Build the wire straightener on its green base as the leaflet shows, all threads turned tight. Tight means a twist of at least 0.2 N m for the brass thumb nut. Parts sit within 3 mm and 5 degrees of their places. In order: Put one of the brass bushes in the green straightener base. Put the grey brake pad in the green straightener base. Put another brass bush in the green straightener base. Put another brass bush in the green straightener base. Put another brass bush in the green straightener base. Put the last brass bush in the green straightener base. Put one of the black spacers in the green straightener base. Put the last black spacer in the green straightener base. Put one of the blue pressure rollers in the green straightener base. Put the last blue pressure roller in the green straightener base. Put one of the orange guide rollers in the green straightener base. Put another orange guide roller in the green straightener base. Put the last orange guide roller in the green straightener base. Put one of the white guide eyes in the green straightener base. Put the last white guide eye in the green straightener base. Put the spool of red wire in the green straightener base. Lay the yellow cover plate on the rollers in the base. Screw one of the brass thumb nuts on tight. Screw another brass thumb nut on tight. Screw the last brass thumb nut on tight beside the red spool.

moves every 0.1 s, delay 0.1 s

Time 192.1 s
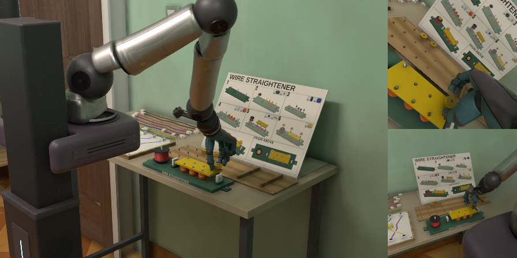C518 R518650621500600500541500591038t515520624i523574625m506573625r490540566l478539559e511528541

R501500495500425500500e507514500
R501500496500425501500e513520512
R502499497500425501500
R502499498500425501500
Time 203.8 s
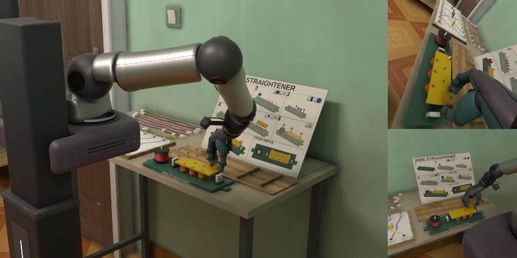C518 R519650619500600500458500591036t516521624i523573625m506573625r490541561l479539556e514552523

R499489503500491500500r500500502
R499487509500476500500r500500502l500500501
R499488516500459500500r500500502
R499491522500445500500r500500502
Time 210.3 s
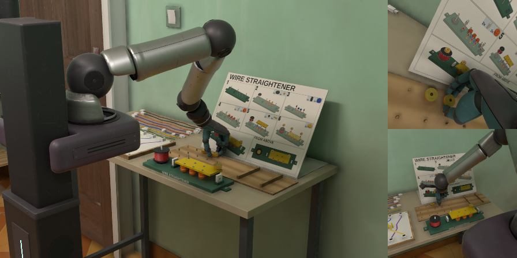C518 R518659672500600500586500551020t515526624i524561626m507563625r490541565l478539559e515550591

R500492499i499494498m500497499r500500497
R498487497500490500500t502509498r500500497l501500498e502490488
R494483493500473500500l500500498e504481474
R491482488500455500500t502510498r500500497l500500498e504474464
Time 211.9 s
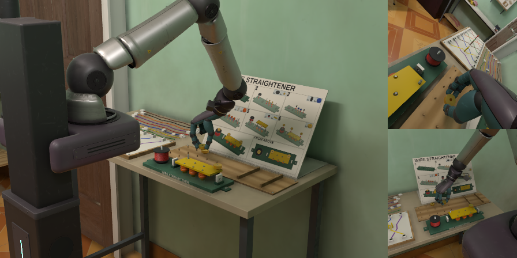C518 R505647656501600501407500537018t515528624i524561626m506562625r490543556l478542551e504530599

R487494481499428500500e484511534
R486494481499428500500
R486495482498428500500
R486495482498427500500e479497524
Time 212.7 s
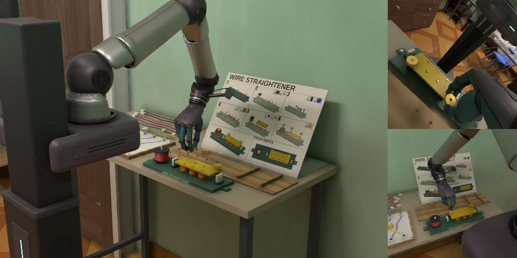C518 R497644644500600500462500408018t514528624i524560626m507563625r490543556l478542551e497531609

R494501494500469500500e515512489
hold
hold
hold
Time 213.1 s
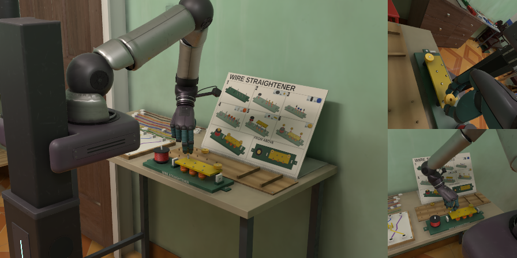C518 R495645642500600499495499400018t514528624i524560626m507563625r490543556l478542551e501534606

hold
hold
R501500498
R502502498
R502504498501500500500
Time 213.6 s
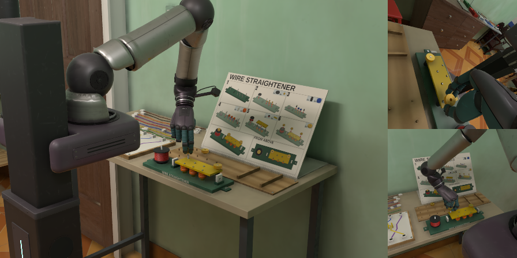C518 R495645642500600499496499400018t514528624i524560626m507563625r490543556l478542551e501535606

R501507498
R500509499t503512497
R500510499
R500508499
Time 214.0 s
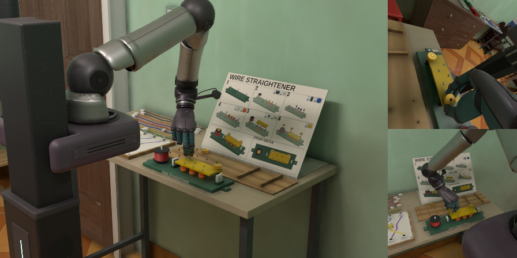C518 R495648642500600500496500400018t515528624i525560626m507563625r490543556l478542551e502536607

hold
hold
hold
R500500499500523500500
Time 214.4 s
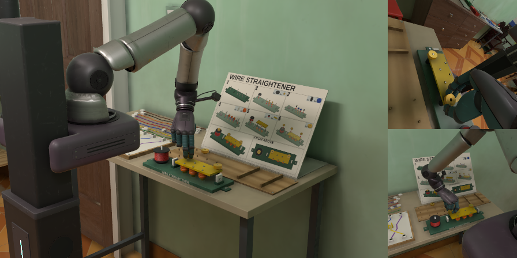C518 R495649642500600500496500400018t515528624i524560625m507563625r490543556l478542551e502537607

R500500499500546500500
R500500499500565500500
R500500499500572500500
R500500499500575500500
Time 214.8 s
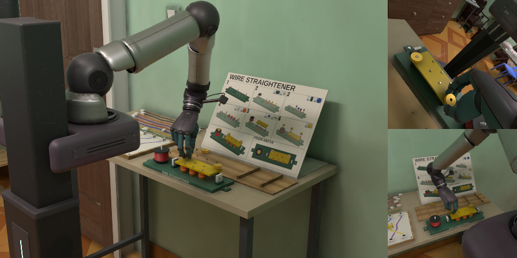C518 R495649642500600500443500418018t515528624i525560625m507563625r490543556l478542551e507539601

R500500499500576500500i497491497
R500500500500577500500
R500500500501577501500
R500500500501577501500
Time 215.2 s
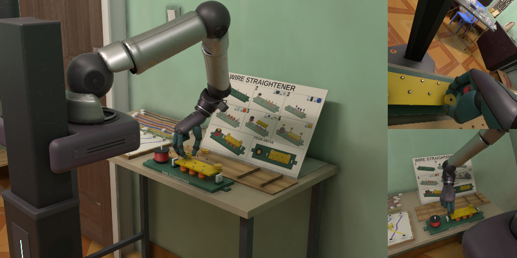C518 R495649642501600500401501485018t515528624i524560626m507563625r490543556l478542551e513536587

R501500500501578500500
R501500500500578500500
R501500500500578500500
R502500500500577500500
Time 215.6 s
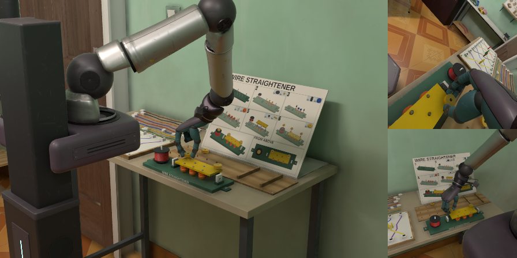C518 R494649642500600500423500564018t516528624i523560626m507562625r490543556l478542551e514530571

R502500500501576500500
R502500499501576500500
R502499499501576500500
R502499498500576500500t500513497m500498499e509518499
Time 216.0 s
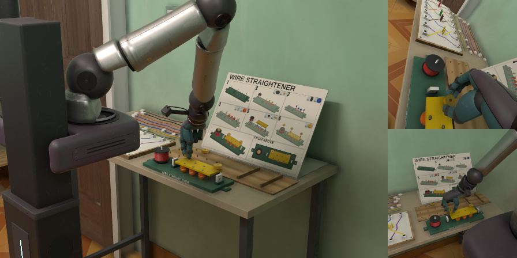C518 R495649643499600500496500600019t516526624i523559625m507561625r490543556l478542551e514528563

R502500498500576499500
R501500498499576499500e511530533
R501500497499576499500
R501500497499576499500e504535555
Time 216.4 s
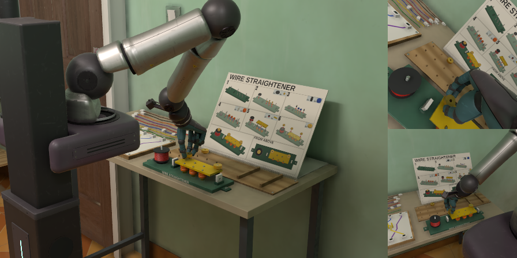C518 R495649643499600501571501570019t516526625i523559625m507562625r490543556l478542551e517536570

R501500497499575499500
R500500497499575499500e498537553
R500500498499576499500
R499500498499576499500e497538538
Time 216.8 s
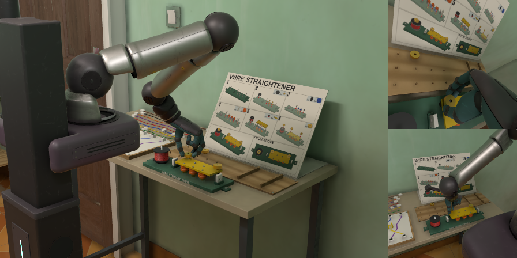C518 R496649642499600501600501495019t515526625i523559625m507562625r490543556l478542551e517547586

R499500498498576500500
R499500498498576500500i499493498e494521526
R498500498499576500500e492508522
R498499499499576500500e493502516
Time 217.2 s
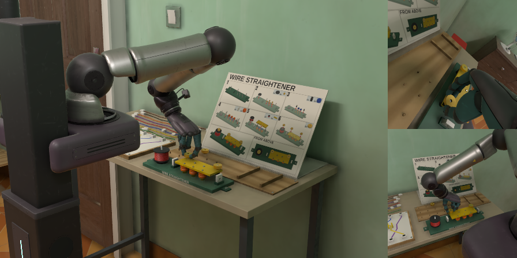C518 R496649642500600500564500423019t515526625i523559625m507562625r490543556l478542551e515555595

R499499499500576500500
R499500500500576500500
R499500500500576500500
R499500500500576500500
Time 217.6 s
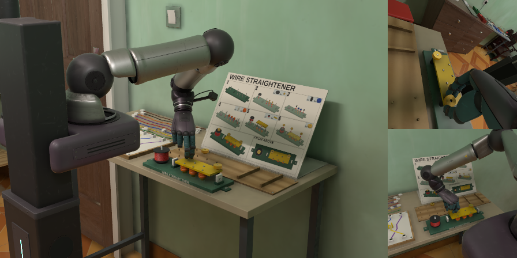C518 R495649641501600500487500401019t514527624i523559626m507562625r490543556l478542551e515558594

R499500500501576501500e517516459
R500500500501576501500e518519449
R500500501501576501500
R500499501500576500500
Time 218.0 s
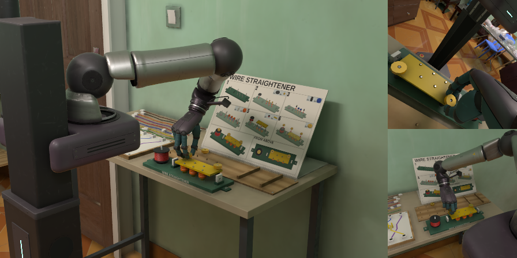C518 R495649641500600500418500443019t514527624i523559626m507563625r490543556l478542551e521562580

R500499501500576500500
R500499501501576500500e505494431
R501500501501576500500
R501499501501576500500
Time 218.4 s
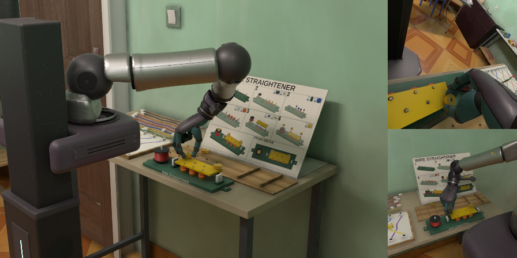C518 R495649642500600499402501522019t514528624i524560626m507564625r490543556l478542551e523561560

R501499501501576500500
R501500501502573500500
R500500500502570499500
R500500500501566499500
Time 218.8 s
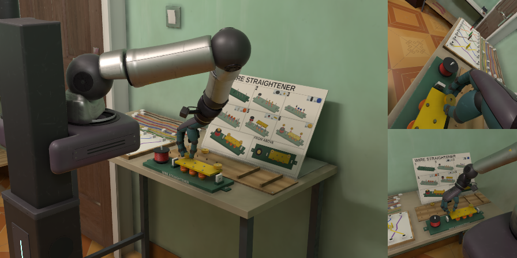C518 R494649642500600498449501586019t515528624i524560626m507563625r490543556l478542551e520544551

R500500499501563500500e449402594
R502498499502556499500
R504497499502540497500
Rt504512497m499495498
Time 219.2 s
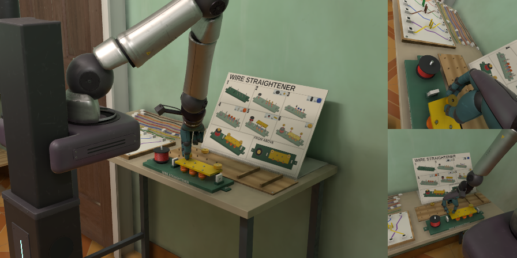C518 R494650643497600499508501600018t514528624i523558625m507564625r490543556l478542551e505518578

hold
Rt502508498i499495498m500496499
Rt500509498i499494497
Rt499510498i499492497m500495499
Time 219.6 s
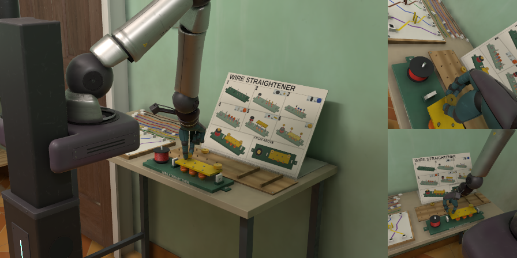C518 R495650643499600500517500599018t517528624i523560626m507564626r490543556l478542551e501516583

Rt499507499i499495499m500497499
Rt500501500i500499500m500499500
Rt500498500i499502500m500502500
Rt500496500i499504500m500504500
Rt499494499i500508499m500507499r500500501l500500501
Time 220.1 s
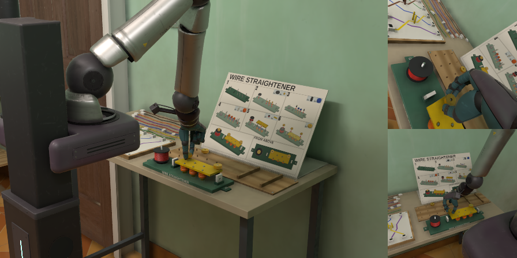C518 R495649642500600500517500599023t517526625i523563626m507566626r490543556l478542551e501516583

Rt499491499i500514499m500508499r500500503l500498503
Rt498495500r500499504l501498505
Rt499498500i500505500r500498507l501499503
R499499499500494500500i500499500r500499504l501498503
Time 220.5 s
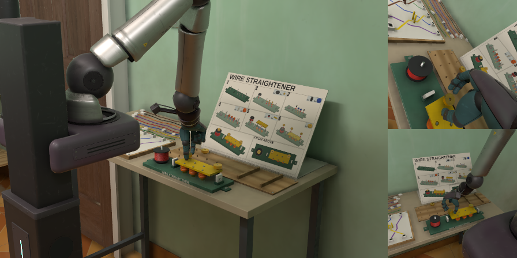C518 R495649642500600500516500599040t516519624i524576625m507573625r490541561l478540555e501516583

R498500499500478501500t499501500r500501503l501498503
R497501499500460501500r500500502
R501500499500447500500r500500502l500500502e557584396
R506498498501440499500
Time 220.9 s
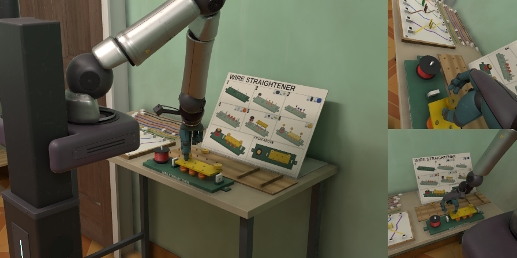C518 R493650642499600498482502598039t515520624i524574625m507574625r490541564l479538558e513527566

R508495499502436499500r500499501e535606430
R507495499502431500500r500499501l500501501
R504496499502428501500
R501497499501425502500
